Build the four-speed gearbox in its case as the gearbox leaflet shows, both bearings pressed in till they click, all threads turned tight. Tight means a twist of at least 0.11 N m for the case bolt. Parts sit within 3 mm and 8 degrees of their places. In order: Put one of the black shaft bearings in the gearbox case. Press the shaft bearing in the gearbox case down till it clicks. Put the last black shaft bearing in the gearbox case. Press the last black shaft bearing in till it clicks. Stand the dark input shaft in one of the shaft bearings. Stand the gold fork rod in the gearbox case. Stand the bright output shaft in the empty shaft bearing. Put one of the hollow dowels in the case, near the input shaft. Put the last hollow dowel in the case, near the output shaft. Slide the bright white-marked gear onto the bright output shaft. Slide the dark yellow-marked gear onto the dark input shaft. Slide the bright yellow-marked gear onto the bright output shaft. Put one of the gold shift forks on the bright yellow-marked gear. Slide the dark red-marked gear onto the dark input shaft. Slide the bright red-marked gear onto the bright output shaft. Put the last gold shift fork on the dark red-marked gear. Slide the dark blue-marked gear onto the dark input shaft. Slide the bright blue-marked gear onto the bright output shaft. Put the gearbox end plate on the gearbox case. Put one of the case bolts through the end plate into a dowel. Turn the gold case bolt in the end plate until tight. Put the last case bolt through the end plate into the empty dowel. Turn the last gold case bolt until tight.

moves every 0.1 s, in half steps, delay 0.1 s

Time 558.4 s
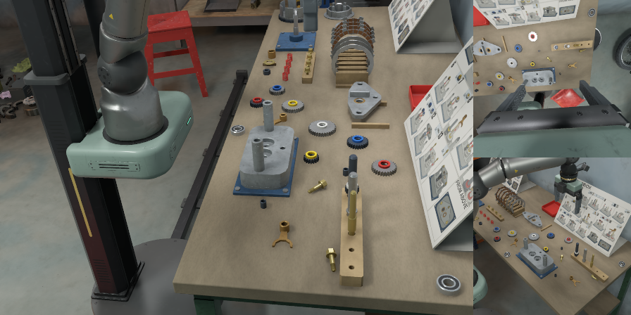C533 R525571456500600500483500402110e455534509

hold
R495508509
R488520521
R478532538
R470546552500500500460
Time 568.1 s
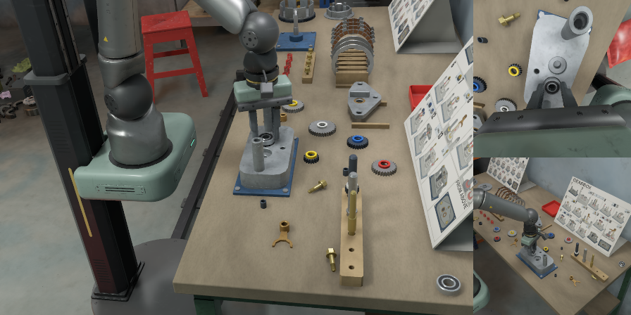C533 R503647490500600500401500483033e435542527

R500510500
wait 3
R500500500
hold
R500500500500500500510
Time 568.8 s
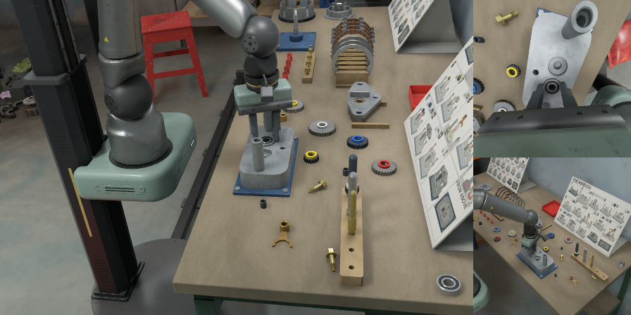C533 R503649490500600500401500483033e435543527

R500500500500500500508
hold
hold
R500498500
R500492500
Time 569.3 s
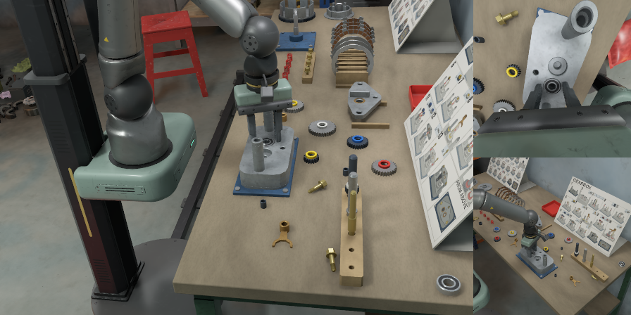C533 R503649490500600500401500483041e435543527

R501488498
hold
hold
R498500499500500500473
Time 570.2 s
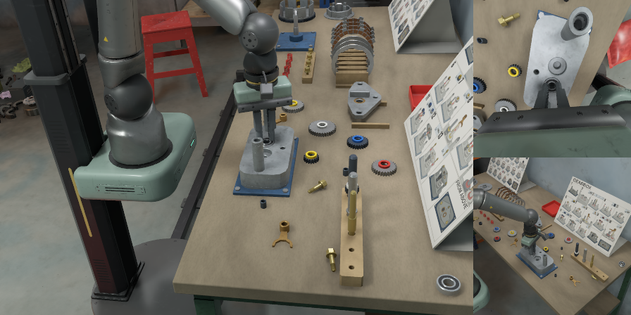C533 R503647490500600500401500483014e435542527

R500512500
R500514500
R500514500
R500520500
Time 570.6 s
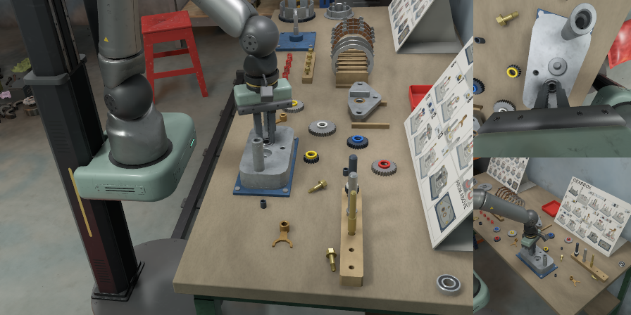C533 R503648490500600500401500483014e436542527

R500526500
hold
hold
R500506500
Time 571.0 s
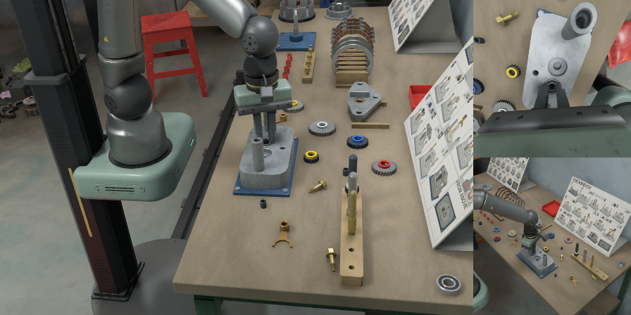C533 R503649490500600500401500483014e436543527

R501488498
R504470493
R511458485498498499500
R525462466496496500500
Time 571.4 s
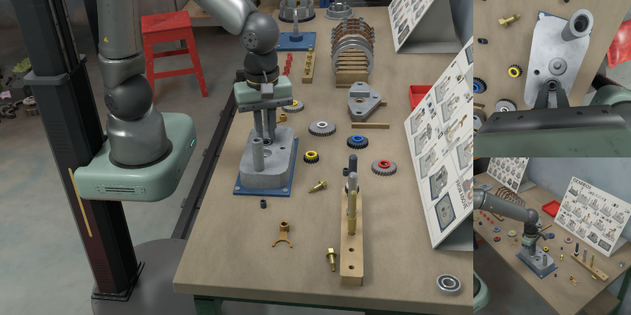C533 R504644489500600500401500483014e434542528

R537468445491494499536
R548474429489492498500
R553476420490492497500
R558476416490492497500e540516451
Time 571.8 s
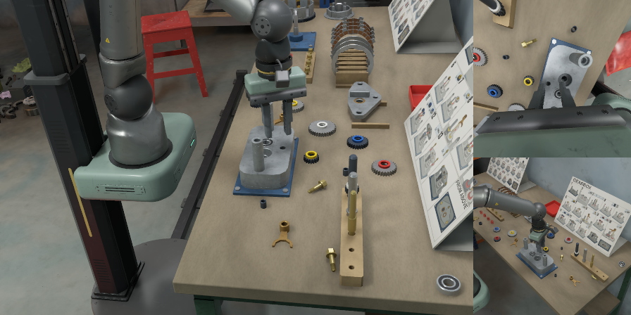C533 R513637476501600494403500478050e442544521

R558476416488492497500
R556476415486492496500
R558476416487490495500
R558478416489490496500
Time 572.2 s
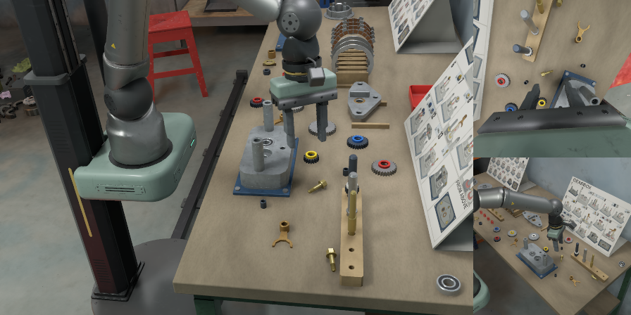C533 R525632457504599485404500472050e451549511

R559482414489492496500
R559490414487492495500
R557496413487490495500
R559500414487490495500
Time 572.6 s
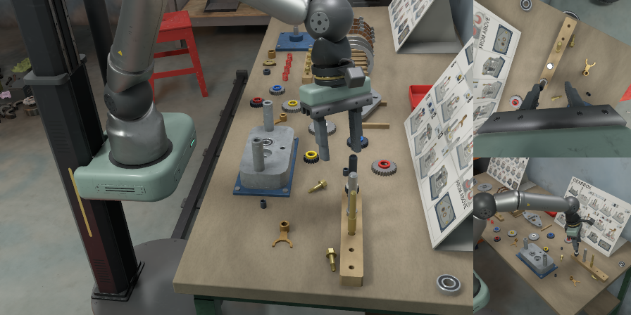C533 R538628438508597477406500465050e461557500

R559504414489492496500
R558518416490492494500
R556534419488490493500
R554544423488492493500
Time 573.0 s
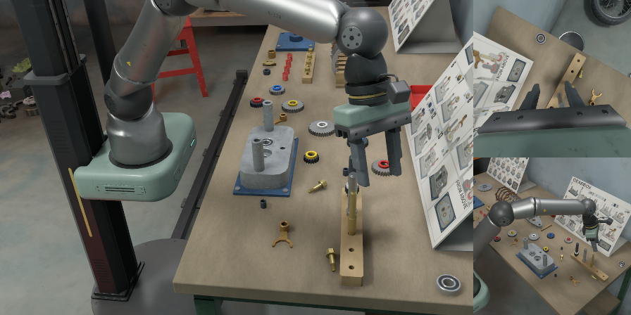C533 R551631418513595470409500459050e472570489

R553550424490492494500
R553552424490492494500
R549550427490492494500
R543544437491494495500
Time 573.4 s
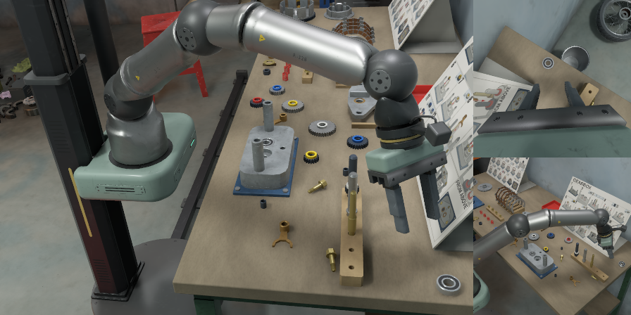C533 R562642402519592465411500454050e482588479

R536536449493494496500
R526524467495496497500
R515514481497498498500
R508506491
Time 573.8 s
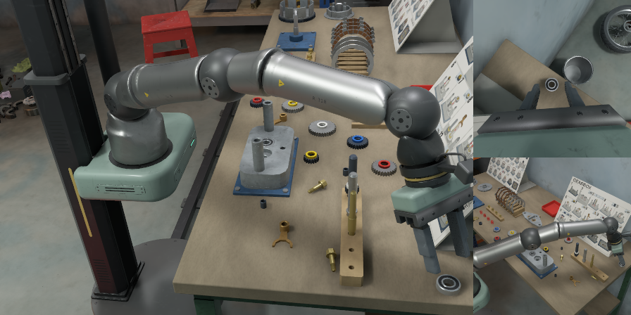C533 R569648392522590462413500450050e488605474

hold
hold
hold
R500524500
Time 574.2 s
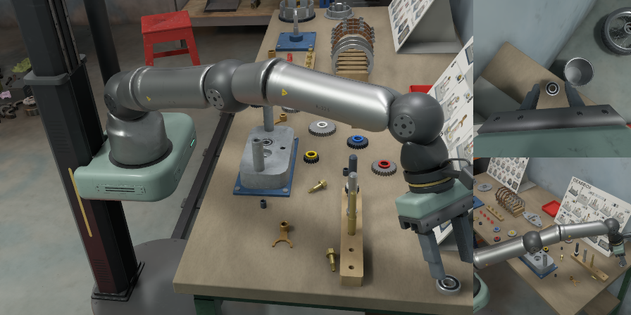C533 R569649391522589461413500450050e489606473

R502546501498500499500
R500542500
R499522502
hold
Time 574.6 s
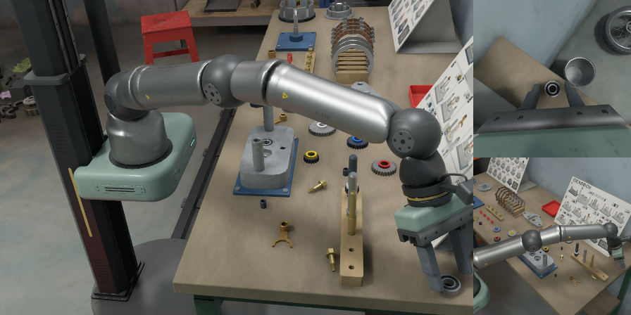C533 R569657391523589460413500450050e487604474

hold
hold
R500502500500500500460
R500502500500500500460
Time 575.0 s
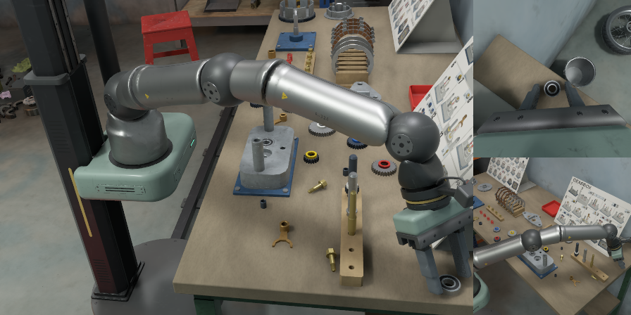C533 R569657391523589460413500450036e487603474

R500500500500500500464
hold
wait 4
R499484502
R496466507
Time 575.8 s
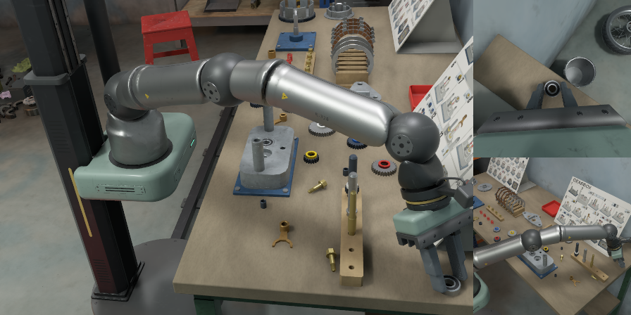C533 R569656391523589460413500450033e487603474

R487454518
R476450530
R462446545e453402529
R453444561
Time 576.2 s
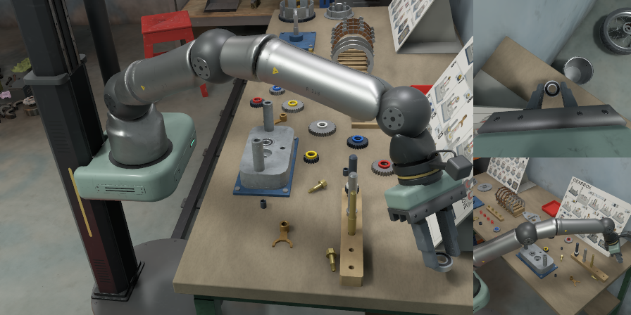C533 R564645398523589460413500450033e481587479

R447444568
R446448570
R445450567
R447450568
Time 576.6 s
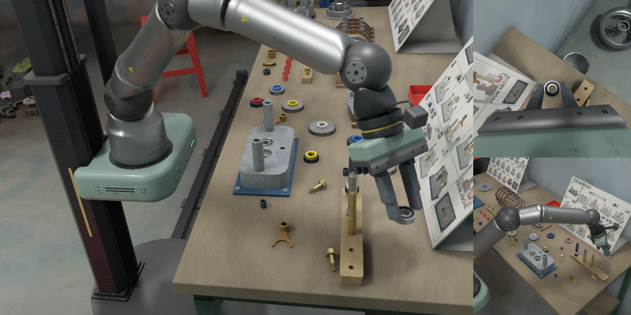C533 R552634413523589460413500450033e468566491

R445458572
R444468574
R442482577
R441494579
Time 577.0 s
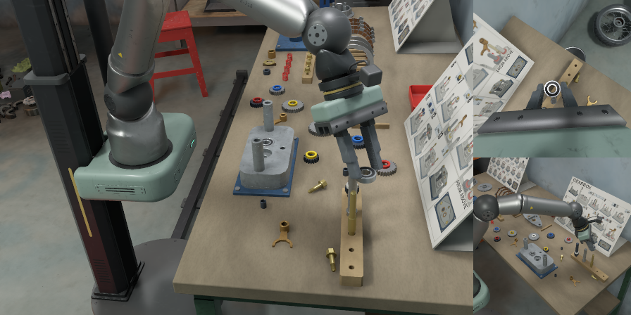C533 R540626430523589460413500450033e455553505

R439500578
R436502579
R438502580
R441502579
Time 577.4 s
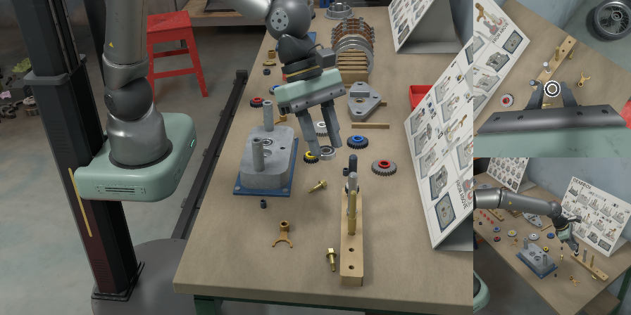C533 R526627447523589460413500450033e442545519

R439504578
R438504580
R438506580
R443512575
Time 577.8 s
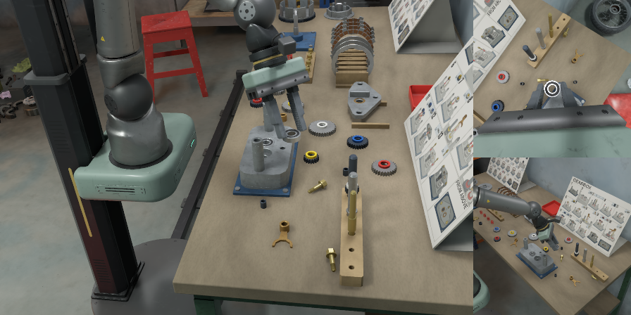C533 R512628465523589460413500450033e428542533

R452530562
R463548548
R474558533
R484554523
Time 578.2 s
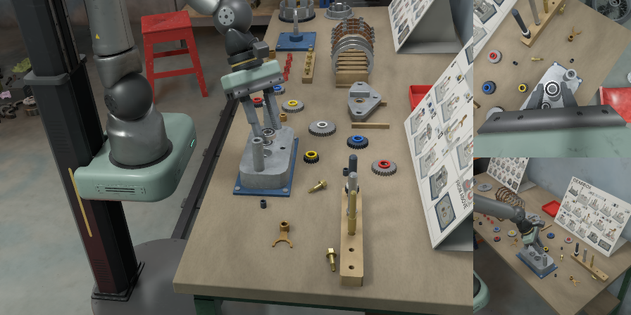C533 R503637476523589460413500450033e421542539

R489542515
R492526509
hold
hold
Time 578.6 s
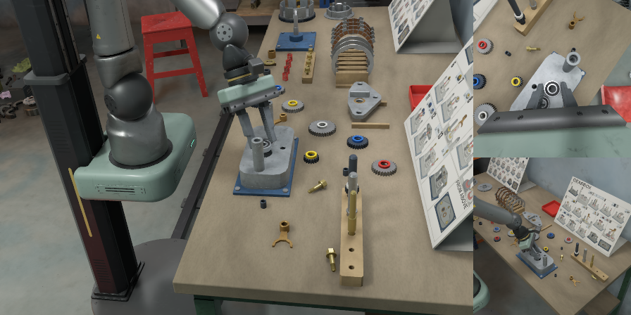C533 R502643478523589460413500450033e422542539

R500500500
hold
hold
R500506500
R502512501
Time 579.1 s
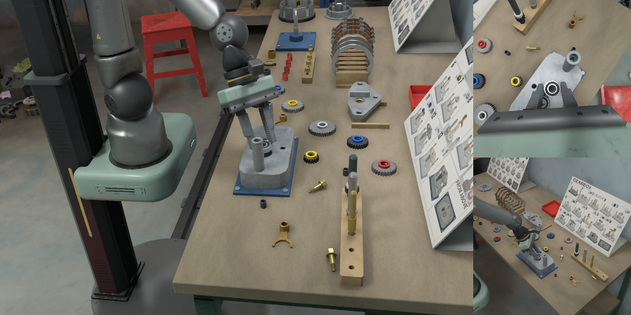C533 R502644479523589460413500450033e423542538

R502518501
R500518500
R498512499
hold
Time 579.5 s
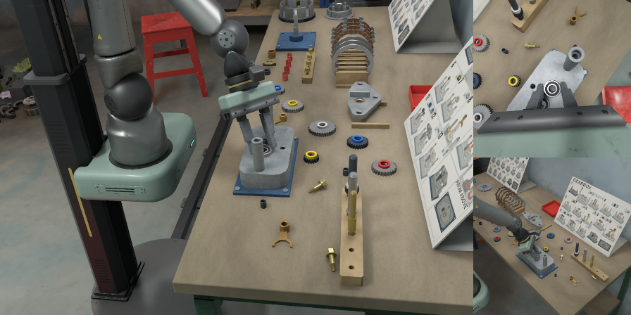C533 R502647479523589460413500450033e425542537

hold
R500500500502500501510
R500500500502500501507
hold
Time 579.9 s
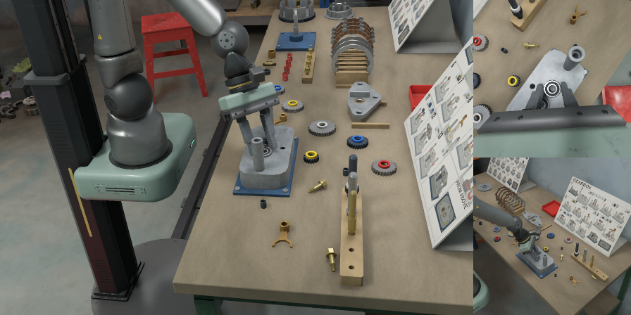C533 R502647479522589461413500450040e425542537

hold
hold
R500494500
R500488500
R500492500509500505500
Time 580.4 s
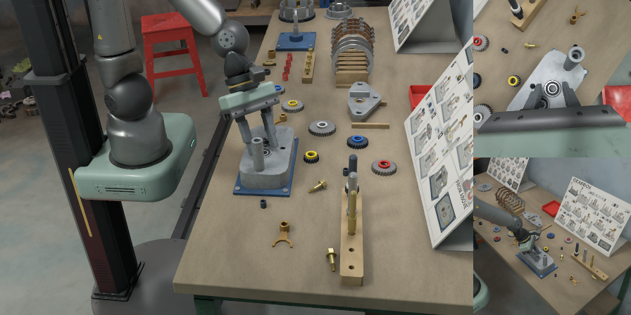C533 R502646479523589461413500450040e424542537

R500500500519500511500
R500504500526500515500
R499502502529500517500
R499502502529500517500
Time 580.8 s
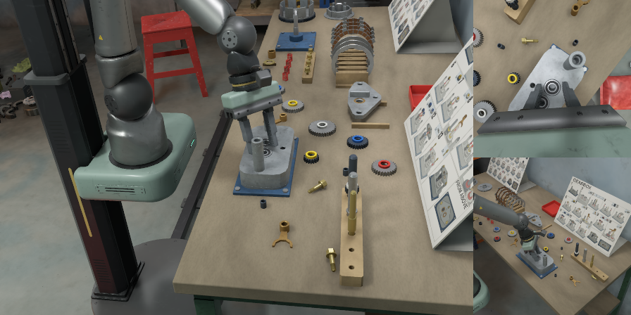C533 R502646479513597478413500450040e429542532

R498504503529500517500
R499504502528500516500
R499502502523500513500
R499500502514500508500
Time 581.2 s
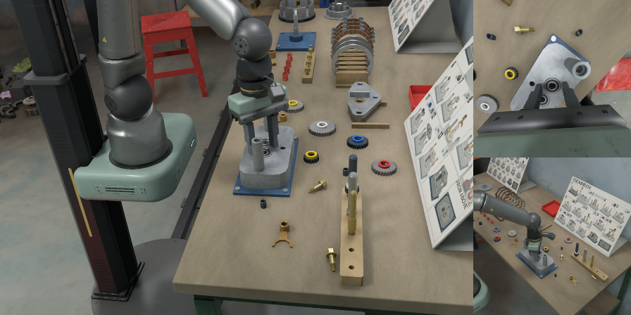C533 R501647479501600498413500450040e436543525

R500500500
hold
R500500500500500500473
R500500500
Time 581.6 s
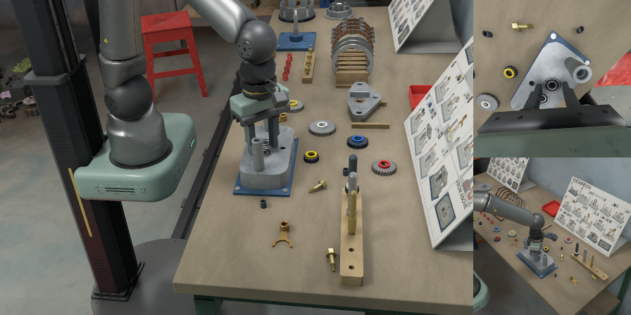C533 R501647479500600500413500450035e437543524

hold
hold
hold
R500506500
R500514500
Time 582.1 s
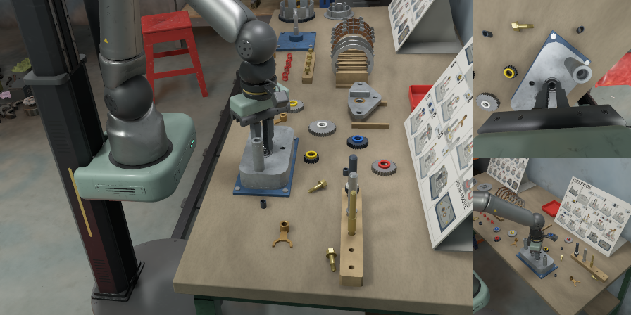C533 R501647479500600500413500450013e437543524

R500516500
R498514499
R498520499
R498526499
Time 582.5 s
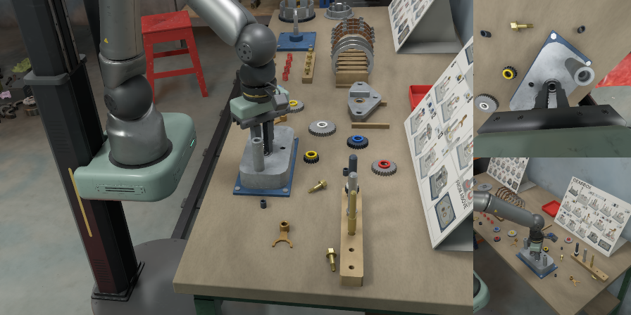C533 R501649479500600500413500450013e438543523

hold
hold
R500508500
R501488498
R506462494
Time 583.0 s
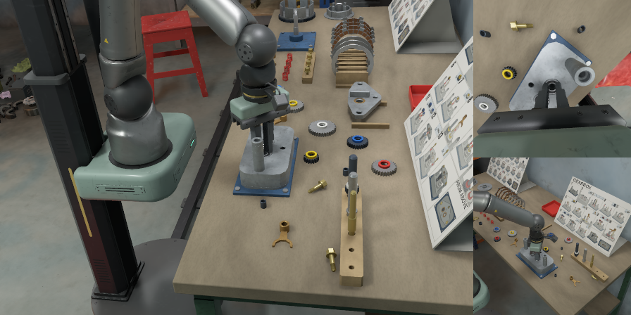C533 R502648479500600500413500450013e437544524

R514444487
R535448472
R553458457500500500516
R564468445e544514452
